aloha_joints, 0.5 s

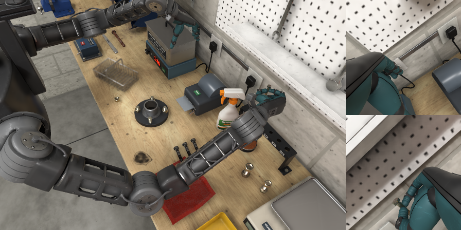R joints 47 29 -12 71 61 -41 54, 791 -302 251, 51 82 -25, 85 -53 0, 0, tips 18 36 106, 19 53 108, 6 45 63, -10 38 59. L joints 80 13 -53 78 41 -98 46, 656 42 280, 0 0 -100, -100 0 0, 96, tips 15 12 123, 21 -106 124, 4 -106 125, -13 -107 122. Torso joints 365. Base. Camera 205 -674 865, 31 55 -78, 88 -48 1
[1.400, 0.227, -0.925, 1.366, 0.709, -1.703, 0.807, 1.00, 0.015, 0.012, 0.123, 0.021, -0.106, 0.124, 0.004, -0.106, 0.125, -0.013, -0.107, 0.122, 0.816, 0.508, -0.214, 1.244, 1.068, -0.708, 0.945, 0.00, 0.018, 0.036, 0.106, 0.019, 0.053, 0.108, 0.006, 0.045, 0.063, -0.010, 0.038, 0.059, 0.365, 0.000, 0.000, 0.000]

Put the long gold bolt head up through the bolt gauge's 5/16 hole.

[1.400, 0.227, -0.925, 1.366, 0.709, -1.703, 0.807, 1.00, 0.015, 0.012, 0.123, 0.021, -0.106, 0.124, 0.004, -0.106, 0.125, -0.013, -0.107, 0.122, 0.824, 0.484, -0.221, 1.206, 1.061, -0.682, 0.937, 0.00, 0.019, 0.043, 0.102, 0.020, 0.046, 0.103, 0.006, 0.045, 0.062, -0.010, 0.038, 0.058, 0.365, 0.000, 0.000, 0.000]
